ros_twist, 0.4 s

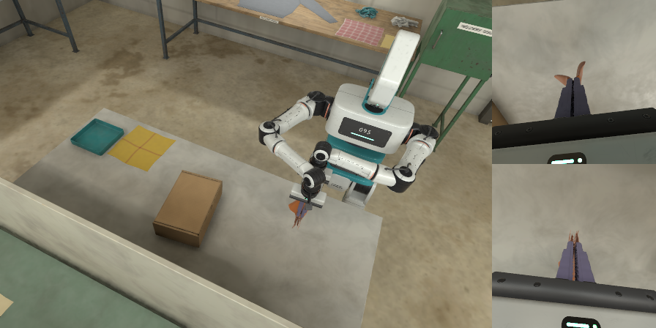R 501 -127 193, -6 -1 -100, 5 -100 0, 5. L 394 -132 193, 6 0 -100, -5 100 0, 2. Base. Camera 1291 -120 1327, -62 -21 -75, -40 91 7

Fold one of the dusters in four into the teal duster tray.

right_twist: {linear: {x: 0.000, y: 0.000, z: 0.000}, angular: {x: 0.00, y: 0.00, z: 0.00}}
right_gripper: {position: 0.002}
left_twist: {linear: {x: 0.000, y: 0.000, z: 0.000}, angular: {x: 0.00, y: 0.00, z: 0.00}}
left_gripper: {position: 0.000}
cmd_vel: {linear: {x: 0.000, y: 0.000}, angular: {z: 0.000}}
